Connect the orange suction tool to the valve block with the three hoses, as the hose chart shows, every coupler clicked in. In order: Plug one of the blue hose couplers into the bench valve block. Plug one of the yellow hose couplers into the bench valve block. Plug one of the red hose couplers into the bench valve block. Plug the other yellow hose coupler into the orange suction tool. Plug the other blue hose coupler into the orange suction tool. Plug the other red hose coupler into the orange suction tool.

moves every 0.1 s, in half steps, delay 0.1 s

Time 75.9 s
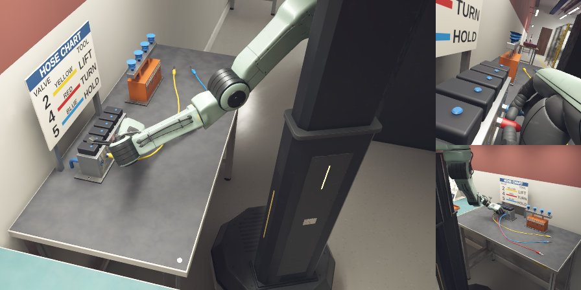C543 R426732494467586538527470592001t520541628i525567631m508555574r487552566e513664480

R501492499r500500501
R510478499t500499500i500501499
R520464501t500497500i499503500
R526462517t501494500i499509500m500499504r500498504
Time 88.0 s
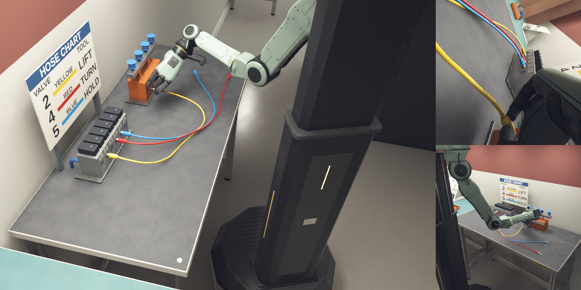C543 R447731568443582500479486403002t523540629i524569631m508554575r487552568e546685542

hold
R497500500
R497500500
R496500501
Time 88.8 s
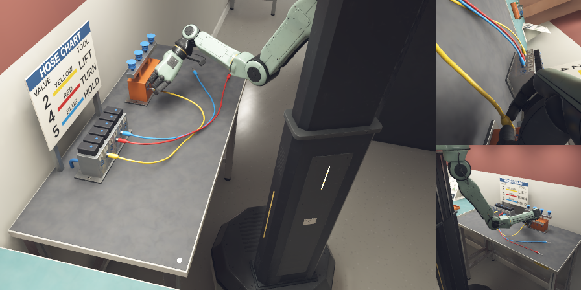C543 R446732568443582500479486403002t524540629i526568631m508554575r487552568e545685542

R493500501501500501500t501521488i502481487
R489500500t502524487i501480486
R486500502500500503500t502525486i503478485
R483502505500500503500
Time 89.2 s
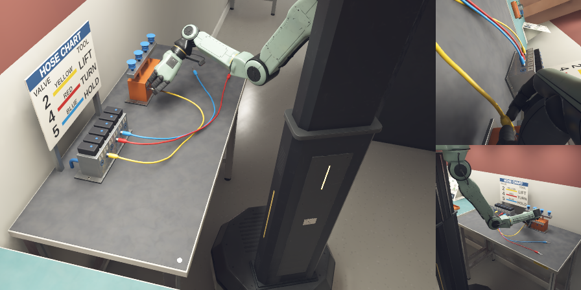C543 R445731568442582501479486403002t524540629i525568630m508554575r487552568e545685543

R480502505t502525485
R476502506501500501500
R471502507
R467502508
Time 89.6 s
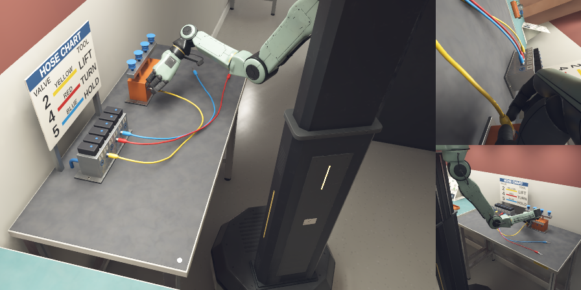C543 R443731569441581500480486403002t526540629i525568630m508554575r487552568e543684544

R463504510
R463504510
R463504510
R470504509
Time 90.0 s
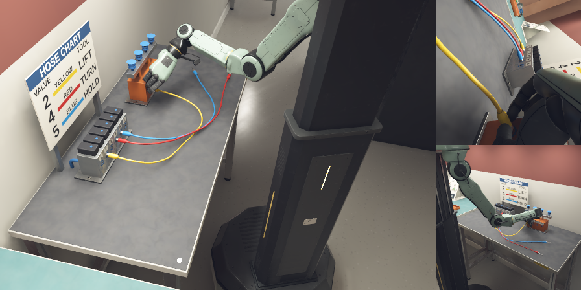C543 R439731569441581500480486403002t528540629i525568630m508554575r487552568e541682545

hold
R487504504
R494504503
R503504500
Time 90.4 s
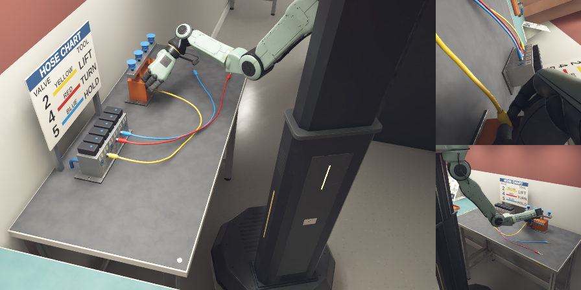C543 R439731570441581501480486403002t528540629i525568630m508554575r487552568e540682546

R508504500
R510504499
hold
hold
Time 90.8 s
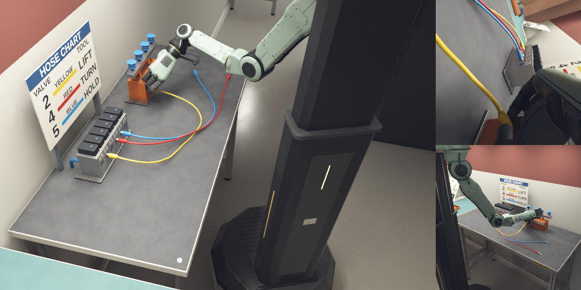C543 R439731570441581501480486403001t526541629i524568631m508554575r487552568e541682545

R506502497t500519489i504482488
R506500497t500507497i501493497
R507498499t500499500i500501500
R509494498
R516480496t500499500
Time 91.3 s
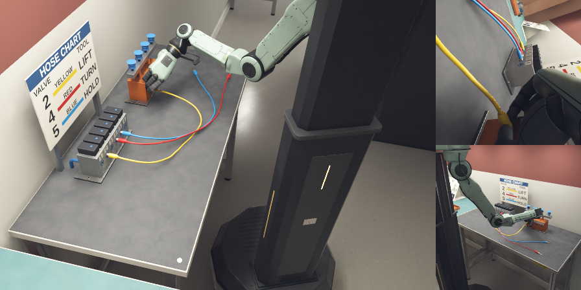C543 R440731570441581501480486403002t525540630i524569631m508554575r487552568e541683545

R525464501t501499500i500501500
R539456519500504500500t499497500i499505500m500499503r500499503
R549460539499512499500t498494500i499508500m500499507r500498507
R550478552500526497500t497492501i499510499m500500508r500497508
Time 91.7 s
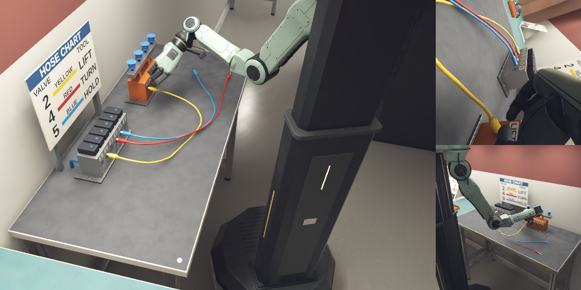C543 R447723572441581503477486404006t525538629i524572631m508554577r487551569e545685544

R544496560500542494500t497495500m500500507r500498508
R548508573502550493500t499498499m500500507r500499505
R554512589503550492500t499500499i500501500m500499506r500500503
R557516597503550492500r500500502
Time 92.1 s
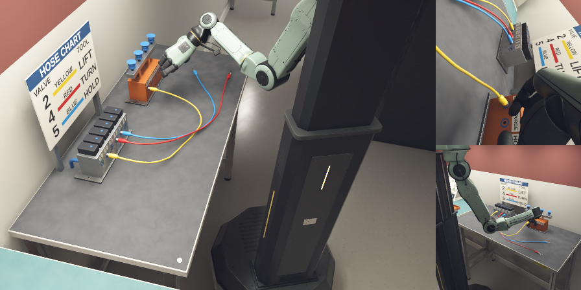C543 R458722588449583521447488416015t523532629i523580630m508553587r487548578e554688541

R555516599503552494500
R550516590503552494500
R545516581505550493500
R538518568505542493500
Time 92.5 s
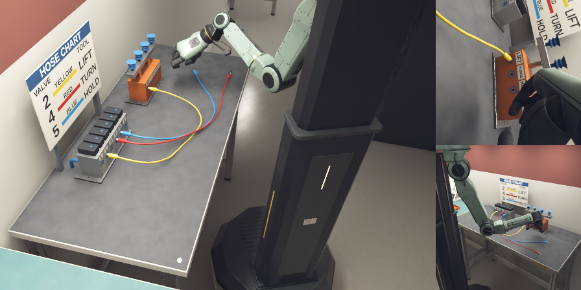C543 R470726610465585538419493442015t522532629i523580630m508552589r487548580e560690539

R533522557503532494500
R532530552503518497500
R532536550501506499500
R524534538
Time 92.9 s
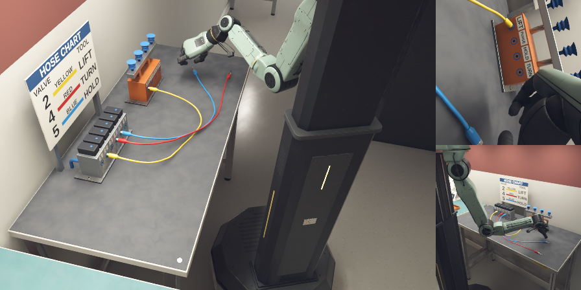C543 R479732623475586545409496459015t522532629i523580630m508552589r487548580e562690540

R516528523
R508514512
R501504501
hold
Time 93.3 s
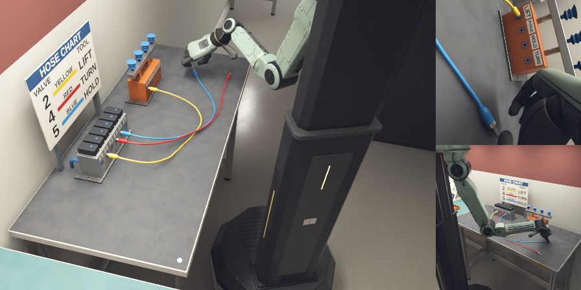C543 R482736627476586546409496459015t522532629i523580630m508552589r487548580e563690543

hold
R503510489504506502500
R505520479508510503500
R505528476508512503500
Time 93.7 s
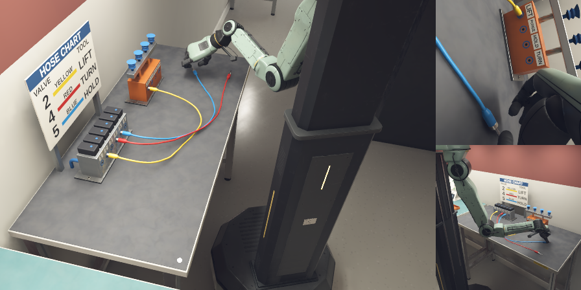C543 R482738626476585548408496461015t522532629i523580630m508552589r487548580e563690541

R504532480508510503500
R502530487
R502524496
R500512500
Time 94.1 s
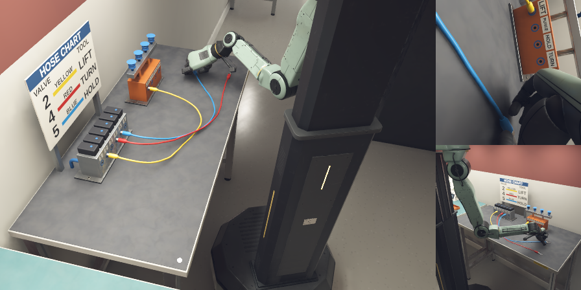C543 R483744622478582553406496466015t522532629i523580630m508552589r487548580e567693533

hold
hold
Rt501503500i500497500
Rt501505500i500495500
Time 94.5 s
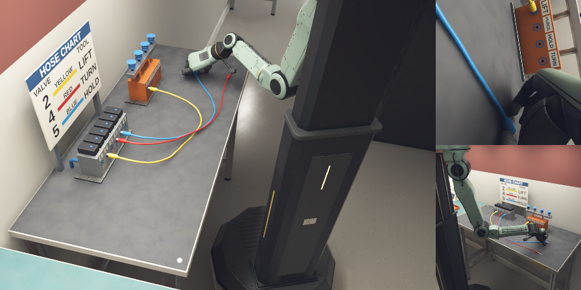C543 R483745622478582553406496466015t521532629i523580630m508552589r487548580e567693533

hold
R500502500i501495500
Ri500495500
Rt500501500
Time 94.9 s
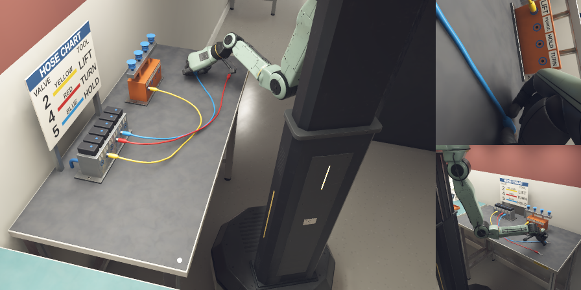C543 R483745622478582553406496466007t522537628i524575630m508552589r487548580e567693533

Rt500502500i500495500
Rt500503500i500495500
hold
Rt500499500i500500501
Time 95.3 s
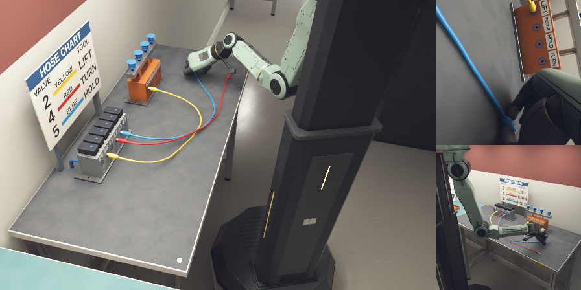C543 R483745622478582553406496466003t522539629i524570630m508552589r487548580e567693533

Rt501508496i501493496m500500498r500500498
Rt502517491i503484491m500499496r500500496
Rt504524487i505479486
Rm500500496r500500496
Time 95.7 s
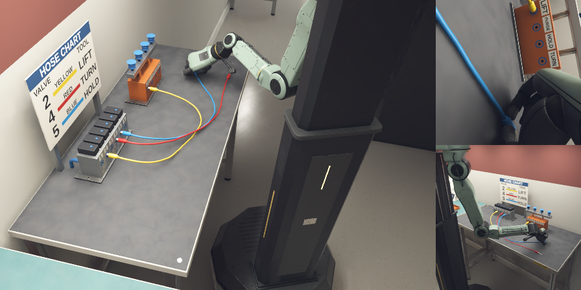C543 R482745622478582553406496466001t522541627i527569630m508552587r487549577e567693533

R501494499t504523488i502477486m500500496r500500497
R501472501t504524487i504477485m500500496r500500497
R499446499t504522487i505478486m500500496r500501497
R495426491t504519489i504482488m500500496r500501497
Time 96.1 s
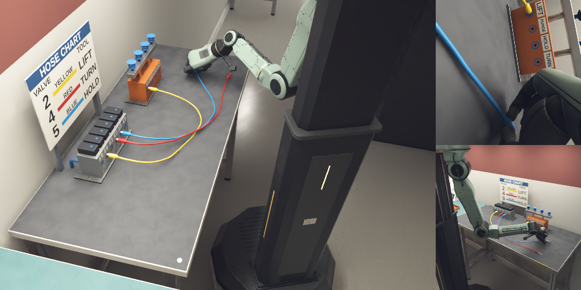C543 R483741622478582553406496466001t521541629i524569631m508552582r487549573e567693533

R491426478500492500500t503514492i503486491m500500496r500501497
R486448467497478500500t503515492i503485491m500500496r500501497
R482470460496464501500t503517491i503483489m500501497r500501497
R482482460494456503500t504519490i502481487
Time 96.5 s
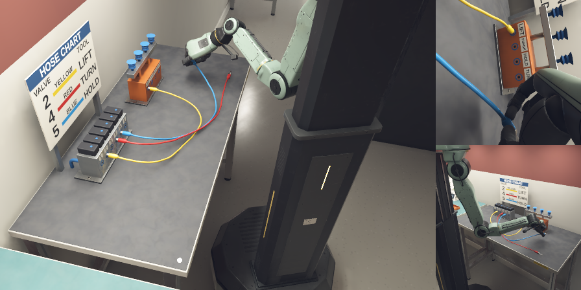C543 R480727616472582549410496456000t522541628i527569631m508552577r487550569e566693533

R481490458493454501500t504521489i503479486m500502499r500501498
R477496451493452501500t505524486i504477484r500501499
R475496447493450501500i505477484
R474496445493450501500
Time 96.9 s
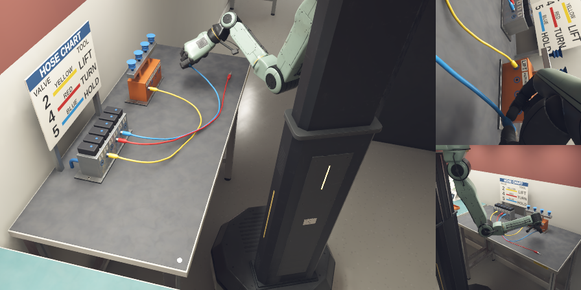C543 R475725605456583533431493428002t521541629i525569631m508554575r487551567e563691539

R473498446493452501500
R474500451493452501500
R476502459493454501500
R474504469493460501500
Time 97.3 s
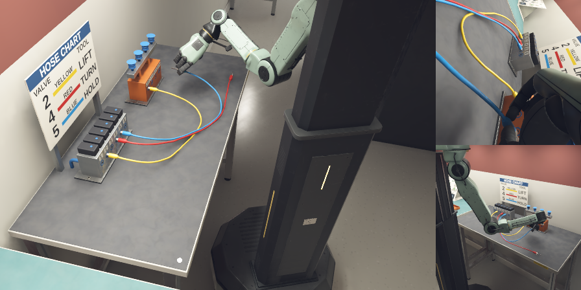C543 R469725593447584512462489408002t521541629i525569631m508554575r487551567e557687545

R468512477494470500500
R458524484497486500500
R458530490
R468526497
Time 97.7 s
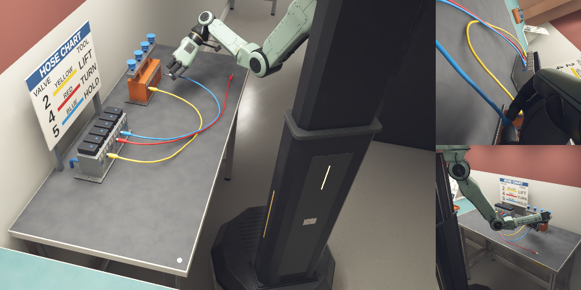C543 R461729588445584500478486403002t521541629i525569631m508554575r487551567e549683552

R479516503
R487506504
R493500501t505522488i504478485
Rt505519490i504482488m500500499r500501499
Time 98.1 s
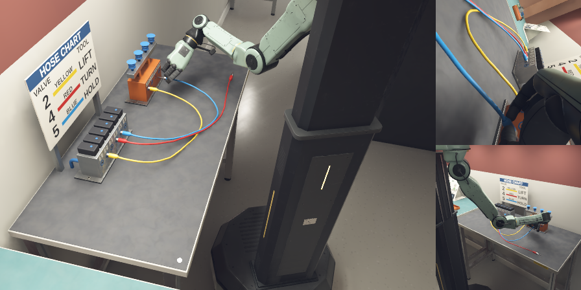C543 R456732588445584500478486403002t521541629i525569631m508554575r487551567e545681553

Rt504514493i502486491m500501498r499501498
R500500500t504511495i502489493
Rm499500500r499500500
Rm500499501r500500501
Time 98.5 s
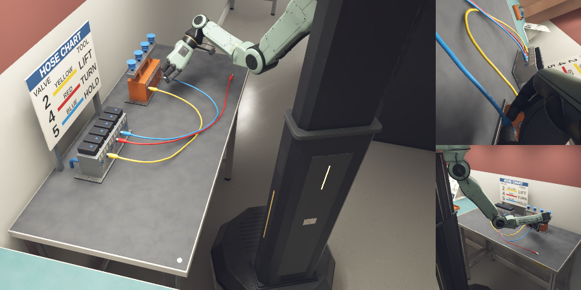C543 R456732588445584500478486403003t523540629i524568631m508555574r486552565e545681553

hold
hold
R499498501
R497496503
R494494503
